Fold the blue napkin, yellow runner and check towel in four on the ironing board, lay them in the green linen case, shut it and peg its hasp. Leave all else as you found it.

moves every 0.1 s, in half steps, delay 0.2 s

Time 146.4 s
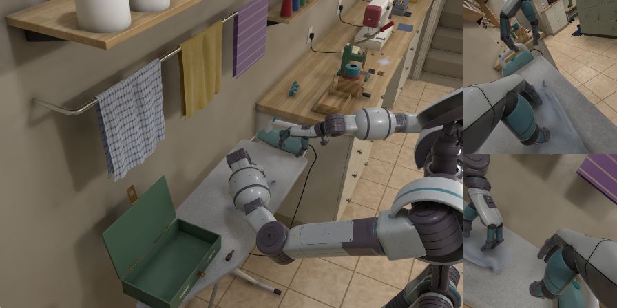C536 R574795674473595515416469544060t521518653i530598655m505598654e727751663 L533822634500600500451500413058t521481653i530402655m506402654e544770505

L500504500
hold
hold
hold
hold
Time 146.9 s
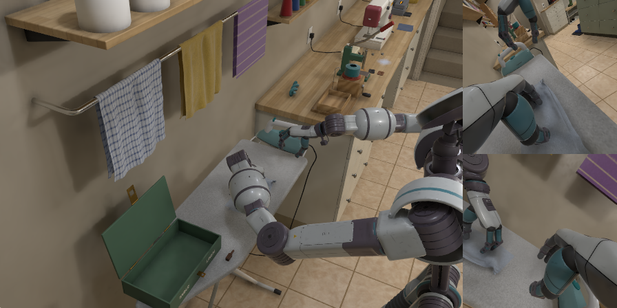C536 R575795674473595515416469544060t521518653i530598655m505598654e727751663 L533824634500600500451500413058t521481653i530402655m506402654e545771505

hold
L501500498
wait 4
L500504500502502499500
L500506500507502498500
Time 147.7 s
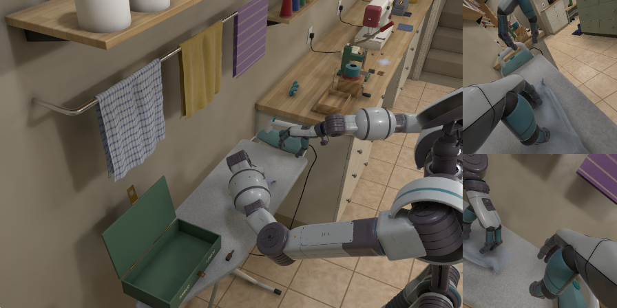C536 R574795674473595515416469544060t521518653i530598655m505598654e727751663 L533824634500600500451500413058t521481653i530402655m506402654e545771505

L500510500
L500508500502500499500
L500508500
hold
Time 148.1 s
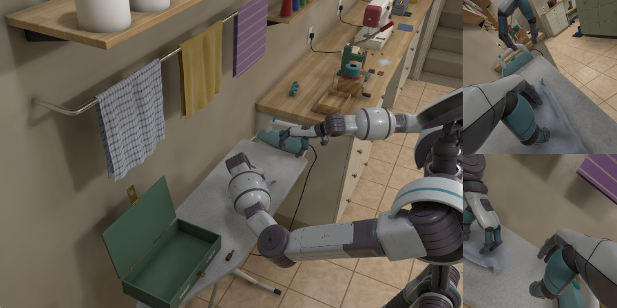C536 R574795674473595515416469544060t521518653i530598655m505598654e727751663 L533825634501600503450503413058t521481653i530402655m506402654e546773504

R500500500
hold
hold
Lt501499500i500502500m500502500
